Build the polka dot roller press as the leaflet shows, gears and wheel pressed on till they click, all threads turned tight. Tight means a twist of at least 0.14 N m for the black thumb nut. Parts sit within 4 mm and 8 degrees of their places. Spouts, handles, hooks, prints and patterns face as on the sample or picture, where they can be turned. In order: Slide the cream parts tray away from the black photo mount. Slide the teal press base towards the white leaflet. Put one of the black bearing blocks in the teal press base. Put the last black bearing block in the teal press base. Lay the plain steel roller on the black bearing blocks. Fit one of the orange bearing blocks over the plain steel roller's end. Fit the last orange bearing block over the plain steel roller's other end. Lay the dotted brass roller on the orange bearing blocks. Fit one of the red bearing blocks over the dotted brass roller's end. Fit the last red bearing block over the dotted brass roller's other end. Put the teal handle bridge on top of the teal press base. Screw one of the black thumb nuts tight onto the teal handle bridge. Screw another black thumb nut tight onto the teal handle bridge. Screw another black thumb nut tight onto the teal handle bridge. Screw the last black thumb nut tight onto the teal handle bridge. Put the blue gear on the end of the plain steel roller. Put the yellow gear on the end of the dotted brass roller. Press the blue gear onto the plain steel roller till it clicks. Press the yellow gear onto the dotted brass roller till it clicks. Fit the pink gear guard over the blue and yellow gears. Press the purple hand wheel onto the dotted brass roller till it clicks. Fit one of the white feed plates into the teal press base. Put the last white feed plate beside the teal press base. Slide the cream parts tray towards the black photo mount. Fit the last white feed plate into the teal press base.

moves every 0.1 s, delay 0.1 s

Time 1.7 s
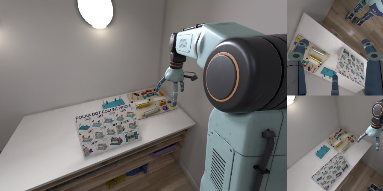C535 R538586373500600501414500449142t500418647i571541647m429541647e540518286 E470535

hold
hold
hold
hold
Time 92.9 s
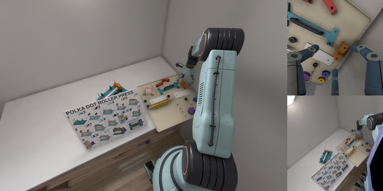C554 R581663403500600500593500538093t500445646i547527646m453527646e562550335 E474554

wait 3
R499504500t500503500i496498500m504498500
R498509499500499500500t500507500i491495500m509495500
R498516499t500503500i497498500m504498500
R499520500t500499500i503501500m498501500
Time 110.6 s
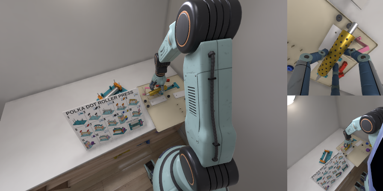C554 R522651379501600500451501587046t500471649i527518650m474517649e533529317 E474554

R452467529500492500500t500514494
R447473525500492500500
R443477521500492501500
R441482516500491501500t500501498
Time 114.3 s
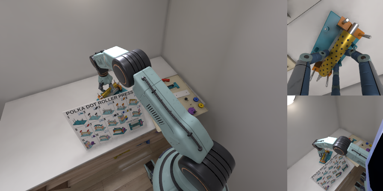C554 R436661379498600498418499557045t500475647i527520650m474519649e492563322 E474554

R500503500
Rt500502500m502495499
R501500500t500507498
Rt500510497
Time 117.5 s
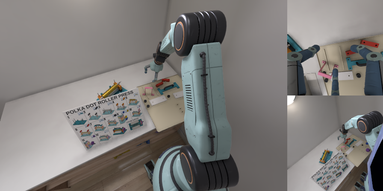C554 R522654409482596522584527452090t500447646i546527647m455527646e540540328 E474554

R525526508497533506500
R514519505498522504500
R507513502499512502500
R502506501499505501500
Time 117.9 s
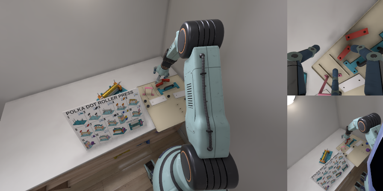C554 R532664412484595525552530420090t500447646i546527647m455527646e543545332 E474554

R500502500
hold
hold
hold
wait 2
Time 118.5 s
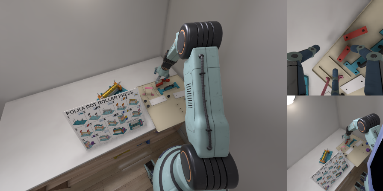C554 R532664412484596525551530419090t500447646i546527647m455527646e543545333 E474554

R500505500
R500510499
R500517499501500499500
R500521499
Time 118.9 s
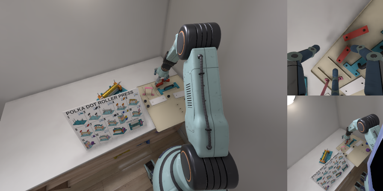C554 R532669412484595525551530419090t500447646i546527647m455527646e542547334 E474554

R500519500
R500514500
R500509500
R500504500
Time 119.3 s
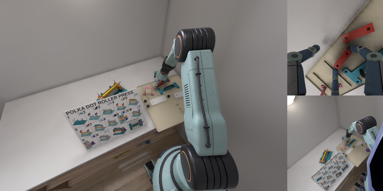C554 R532675412485595526551530420090t500447646i546527647m455527646e542551337 E474554

hold
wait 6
Ri493496500m506496500
hold
Ri494496500m506496500
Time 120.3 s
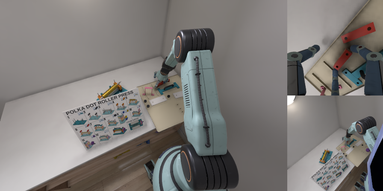C554 R532676412485595526551530420085t500447646i543525647m457525646e542552337 E474554

Ri494497500m505496500
Ri494497500m506496500
Ri493497499
Ri492497499
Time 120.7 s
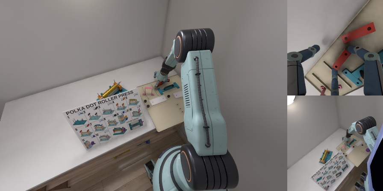C554 R532676412485595526551530420080t500447646i540522647m459521647e542552337 E474554

Ri491499499m506499499
Ri491500499
Ri490501499
hold
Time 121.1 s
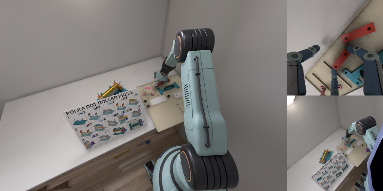C554 R532676412485595526551530420080t500447646i538522647m459521647e542552337 E474554

hold
R499497500500499500500
R498492500499497500500
R492483498499491498500
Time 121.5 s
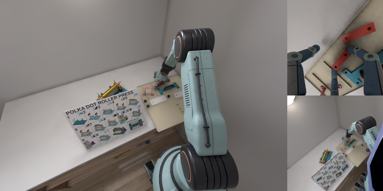C554 R532675412484596525552530420080t500447646i538523647m458521647e542551336 E474554

R484474497499485497500
R472466494498478496500
R461463492497471495500
R453467490497469495500
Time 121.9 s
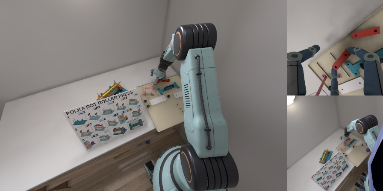C554 R523663409484597519573525437080t500447646i538523647m458521647e537544332 E474554

R448470488497468496500
R445473487497468498500
R443476487497467499500
R442480488497467500500
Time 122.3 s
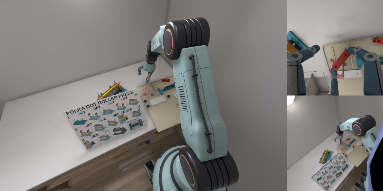C554 R499650404483598506596518479080t500447646i538523647m458521647e527542328 E474554

R442482488496468501500
R441485487496468502500
R441488487497467503500
R441494487497465505500
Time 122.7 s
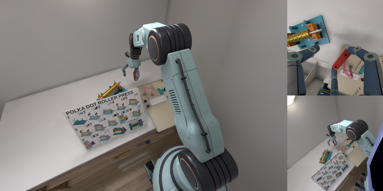C554 R473642397483598493595519527080t500447646i538523647m458521647e515549328 E474554

R444500488497464506500
R453507490497467506500
R464512492498473506500
R478512495499481505500
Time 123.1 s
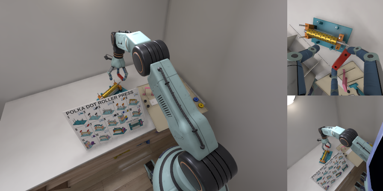C554 R451643392483596479567527569080t500447646i538523647m458521647e504565332 E474554

R490509498499490503500
R496505500499496502500
R499502500
hold
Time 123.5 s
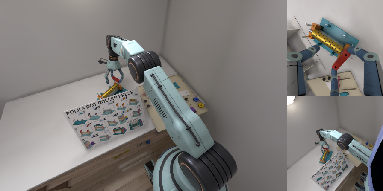C554 R446646391482595476556530577080t500447646i538523647m458521647e502571333 E474554

hold
hold
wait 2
R500501500500499500500
R500502500
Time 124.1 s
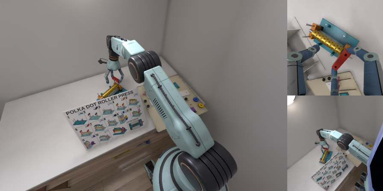C554 R446646391482595476556530577080t500447646i538523647m458521647e502571333 E474554

R500503500500498500500
R500504500
R500505500
R500506500
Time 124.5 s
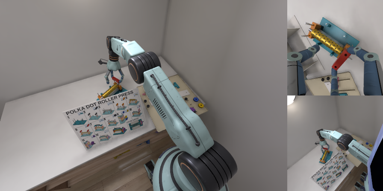C554 R446648391482595475554530579080t500447646i538523647m458521647e502572333 E474554

R500511500
R500516500
R500519501
R500519501
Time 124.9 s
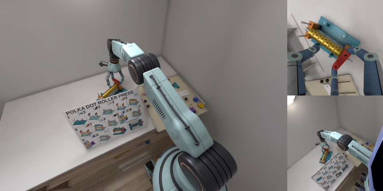C554 R446654391482595475554530579080t500447646i537523647m458521647e502575334 E474554

R500514500
R500506500
hold
hold
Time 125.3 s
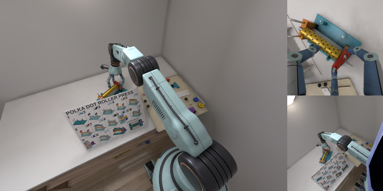C554 R446658391482595475554530579080t500447646i537523647m458521647e502577335 E474554

R500501500
hold
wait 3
R501500498i498498500m504499500
R501500497i500500501m500500501
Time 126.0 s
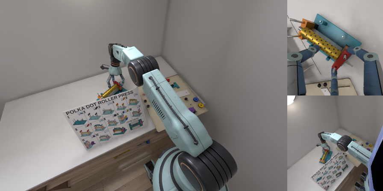C554 R446658391482595475554530579080t500447646i537523647m458521647e502576334 E474554

R501500497t500498500i501501500m498501500
R500498498t500501500
R500492498t500502500
R500486499
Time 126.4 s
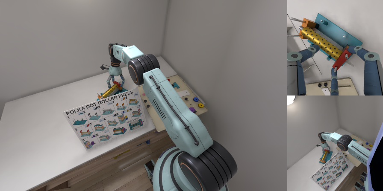C554 R447656390482595475554530579084t500447646i541524647m456522647e502574334 E474554

R501482500
R501482500
R500489500i503502500m498502500
Ri504502500m499503500
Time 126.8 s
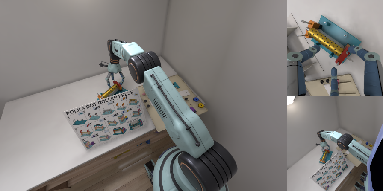C554 R447650390482595475554530579082t500448646i540524647m456522647e502570333 E474554

Ri504502500
hold
R501499500t500506500i495496500m506498500
R502496500501499500500t500512500i490493500m511495500
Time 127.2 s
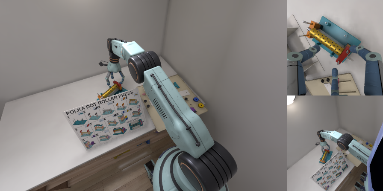C554 R447650390482595475554530579084t500450646i543525647m456524647e502570333 E474554

R504492501t500512500i490494500m511495500
R513487504502497500500t500512500i490494500m511494500
R525484508503495499500t500512500i490494500m511494500
R539483512504493499500t500502500i496498499m503498499
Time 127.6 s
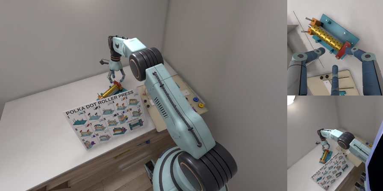C554 R453645392484596478550527582053t500466647i530517647m470517647e506564332 E474554

R549486515505491499500t500506499i491495498m508495498
R556492517505491499500t500502500i498499500m502499500
R559498518505492499500t500506498i494496498m507496498
R559503518505492498500t500501500i499500500m501500500
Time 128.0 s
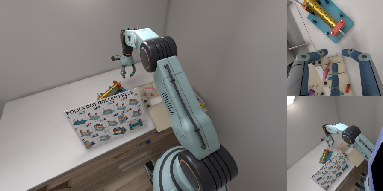C554 R476641399487598483539521590041t500470646i524514646m476514646e517555333 E474554

R559505518505492498500t500504499i494497498m505497498
R559507518504492498500t500500501i500500501m500500501
R558509517504492498500t500504499i495497499m506497499
R558511518504492498500t500498501i504502502m496502502
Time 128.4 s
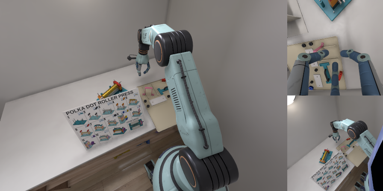C554 R503644407491599489528513595035t500473646i521512645m479512645e528552335 E474554

R558513518504492498500
R558516518505492497500
R556517517505492497500
R554521516504492497500
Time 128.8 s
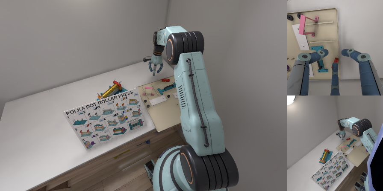C554 R528651415495600494517506598041t500471646i524514647m475514647e538555339 E474554

R550525516504492497500
R542527513504492498500
R532525509504493498500
R519520505503496498500
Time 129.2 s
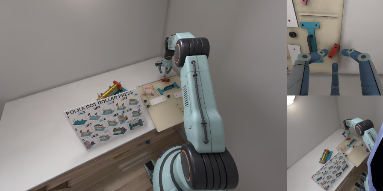C554 R547662421499600499505501600042t500471646i525514647m475515647e546563342 E474554

R508513503501498499500
R503506501501499499500
hold
R499499500500500500500
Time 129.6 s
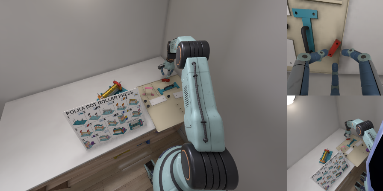C554 R550665422500600501503499600042t500471646i525514647m475515647e547564343 E474554

hold
hold
hold
hold
R501505500
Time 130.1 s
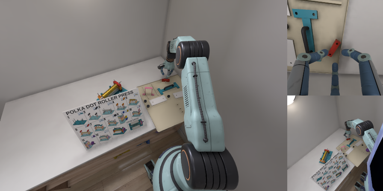C554 R549665422500600501503499600042t500471646i525514647m475515647e547565343 E474554

R502511500
R501518500
R501522500
R500520500
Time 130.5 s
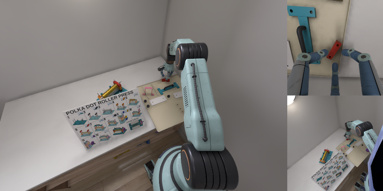C554 R550674422500600500503500600042t500471646i525514647m475515647e548569345 E474554

R500515500
R500509500
R500505500
hold
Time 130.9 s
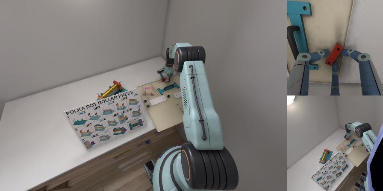C554 R550677422500600501503499600042t500471646i524514646m475515647e548572346 E474554

hold
Ri501501500
hold
Ri502501500
hold
hold
Rt500504502i497498501m503498501
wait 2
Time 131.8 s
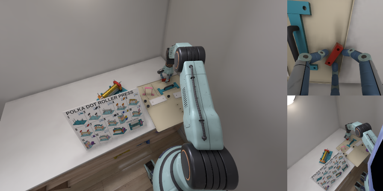C554 R550677422500600501503499600038t500474648i524514647m476513648e548571346 E474554

Rt500506499m504498500
Rt500507499m504498500
Rt500507499m505498500
Rt500507499m505497499
